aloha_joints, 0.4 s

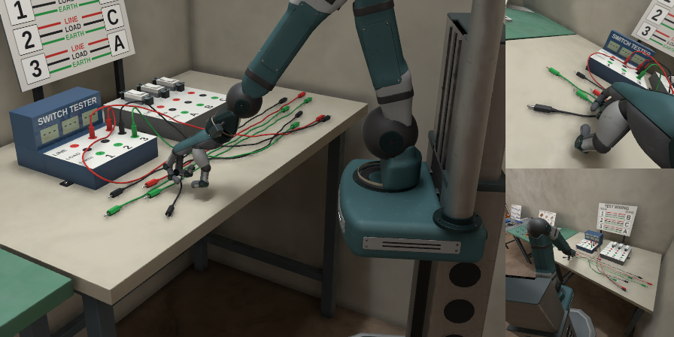R joints 1 7 140 -5 29, 491 20 20, 9 29 -95, 91 -40 -3, 19, tips 17 23 107, 17 71 107, 6 43 74. Torso joints 477. Base. Camera 203 1272 667, 10 -90 -43, -99 -11 -1
[0.022, 0.114, 2.442, -0.088, 0.502, 0.19, 0.017, 0.023, 0.107, 0.017, 0.071, 0.107, 0.006, 0.043, 0.074, 0.477, 0.000, 0.000, 0.000]

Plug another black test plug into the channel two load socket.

[-0.056, 0.100, 2.403, -0.023, 0.413, 0.19, 0.017, 0.023, 0.107, 0.016, 0.070, 0.107, 0.006, 0.043, 0.074, 0.477, 0.000, 0.000, 0.000]
